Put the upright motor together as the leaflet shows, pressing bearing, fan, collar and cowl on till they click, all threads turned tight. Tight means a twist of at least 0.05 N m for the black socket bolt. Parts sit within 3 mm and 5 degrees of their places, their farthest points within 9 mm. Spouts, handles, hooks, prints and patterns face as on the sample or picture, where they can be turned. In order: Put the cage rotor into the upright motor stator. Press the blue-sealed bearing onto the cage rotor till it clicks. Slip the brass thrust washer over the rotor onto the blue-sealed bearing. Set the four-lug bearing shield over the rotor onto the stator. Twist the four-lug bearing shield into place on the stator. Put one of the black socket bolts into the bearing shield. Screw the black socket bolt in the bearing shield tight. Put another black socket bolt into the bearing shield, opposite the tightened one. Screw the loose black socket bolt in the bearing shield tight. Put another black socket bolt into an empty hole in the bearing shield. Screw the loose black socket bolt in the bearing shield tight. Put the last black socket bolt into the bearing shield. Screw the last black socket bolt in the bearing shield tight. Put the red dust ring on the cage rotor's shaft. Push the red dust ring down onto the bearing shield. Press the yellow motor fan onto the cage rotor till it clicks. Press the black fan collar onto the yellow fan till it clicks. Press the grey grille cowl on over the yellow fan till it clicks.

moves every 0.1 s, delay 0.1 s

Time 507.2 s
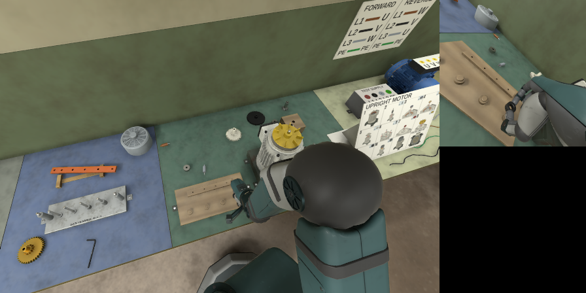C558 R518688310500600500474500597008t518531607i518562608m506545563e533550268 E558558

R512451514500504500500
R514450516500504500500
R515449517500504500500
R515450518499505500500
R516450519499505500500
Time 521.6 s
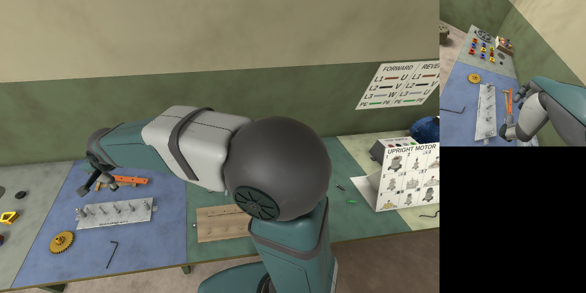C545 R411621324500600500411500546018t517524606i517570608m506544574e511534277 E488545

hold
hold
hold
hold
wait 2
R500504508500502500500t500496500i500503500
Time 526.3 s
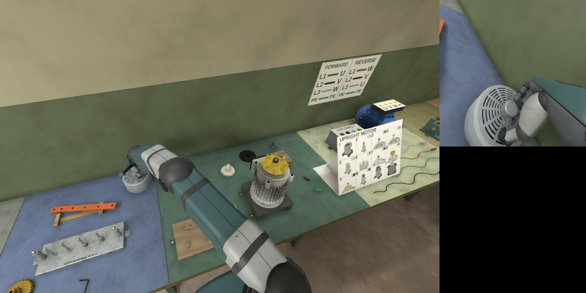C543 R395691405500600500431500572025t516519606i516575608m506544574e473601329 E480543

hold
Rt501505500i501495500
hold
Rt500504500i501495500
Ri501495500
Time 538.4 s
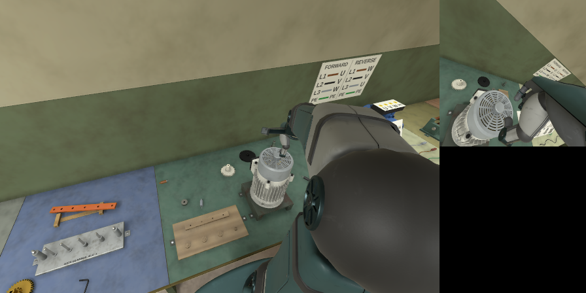C543 R555615370500600501526499596025t516519607i516576608m506544574e529530261 E480543

R498495493
hold
hold
hold
hold
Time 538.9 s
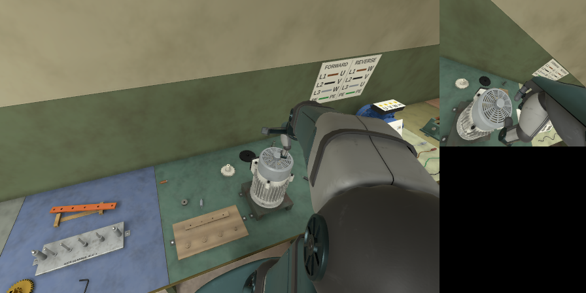C543 R553611365500600500526500596025t516519607i516576608m506544574e527531255 E480543

hold
hold
hold
hold
hold
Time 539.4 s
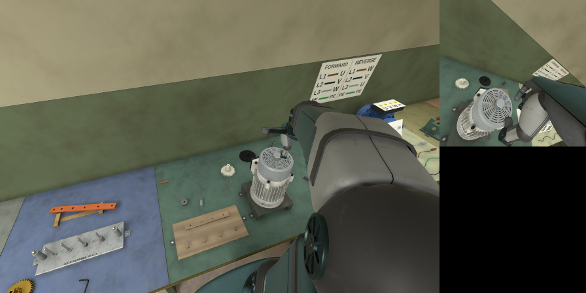C543 R553611365500600500526500596025t516519607i516576608m506544574e528531256 E480543

done
